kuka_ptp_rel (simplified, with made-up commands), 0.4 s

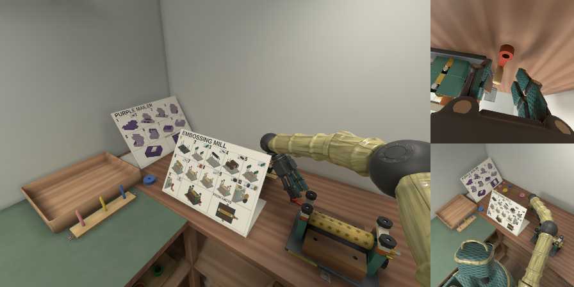R joints 106 -11 49 57 114 108 -22, 818 83 60, -18 -68 -71, 97 -25 0, 51. Torso joints 601. Base. Camera 126 50 604, 74 48 -47, 55 -84 0

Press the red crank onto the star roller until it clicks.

PTP_REL {A1 -1.60, A2 -0.10, A3 -0.48, A4 0.23, A5 -0.56, A6 -1.26, A7 0.98}
